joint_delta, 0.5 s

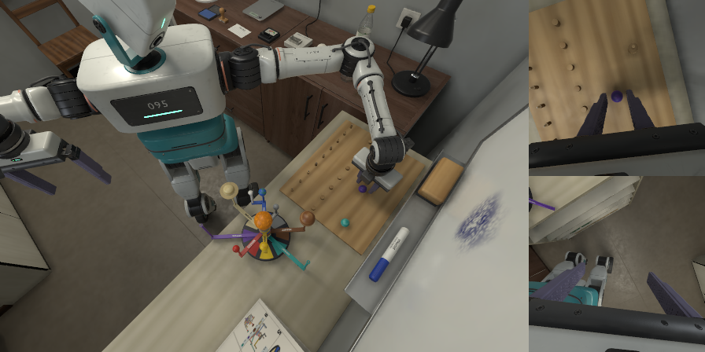R joints 127 61 -88 128 -53 105 -107, 283 -233 275, 0 0 -100, 0 -100 0, 128. L joints 103 88 -109 97 81 -91 -52, 356 568 57, -9 18 -98, 88 47 0, 39. Torso joints 366. Base. Camera 636 200 785, -47 5 -88, 19 98 -5

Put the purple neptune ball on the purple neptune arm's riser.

L474494488499495537506500 B500500500
